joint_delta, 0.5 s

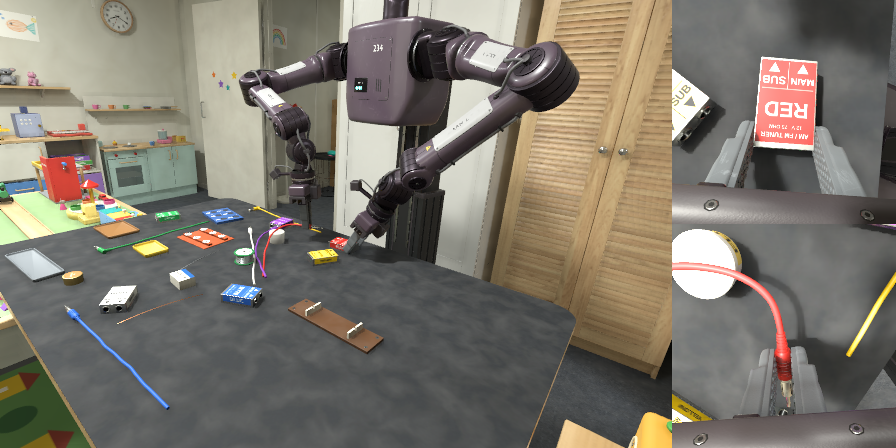R joints 73 16 -105 99 -69 -16 43, 346 9 47, -5 8 -100, -78 -62 -1, 11. L joints 63 71 -122 123 -12 -15 45, 285 150 19, 18 -50 -85, -94 -34 1, 44. Torso joints 822. Base. Camera 863 862 402, -56 -76 -33, -81 58 3

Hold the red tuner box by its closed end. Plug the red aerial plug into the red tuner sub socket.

R439473511453525449645489 L500499500499501501501490 B500500500
